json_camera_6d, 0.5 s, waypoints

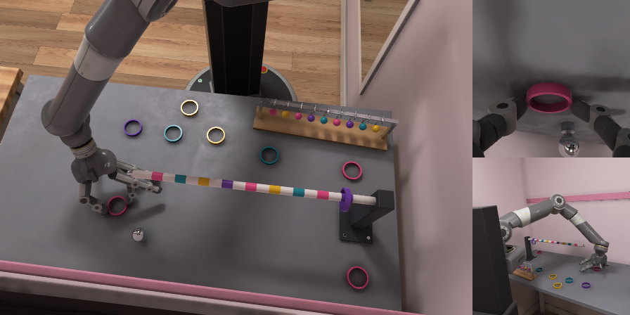R -337 125 987, 23 80 56, 92 -36 13, 50, tips 0 -40 176, 30 122 160, 0 33 178, -30 122 160. Base. Camera 1784, 0 -38 -92
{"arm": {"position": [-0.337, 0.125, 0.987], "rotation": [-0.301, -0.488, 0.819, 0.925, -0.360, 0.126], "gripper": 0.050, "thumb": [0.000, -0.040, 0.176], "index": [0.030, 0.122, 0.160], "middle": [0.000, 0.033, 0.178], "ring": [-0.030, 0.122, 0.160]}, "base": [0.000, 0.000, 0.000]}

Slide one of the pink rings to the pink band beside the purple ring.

{"arm": {"position": [-0.326, 0.056, 0.952], "rotation": [-0.087, -0.532, 0.842, 0.920, -0.366, -0.137], "gripper": 0.036, "thumb": [0.000, -0.035, 0.175], "index": [0.030, 0.114, 0.166], "middle": [0.000, 0.026, 0.176], "ring": [-0.030, 0.115, 0.165]}, "base": [0.000, 0.000, -0.001]}
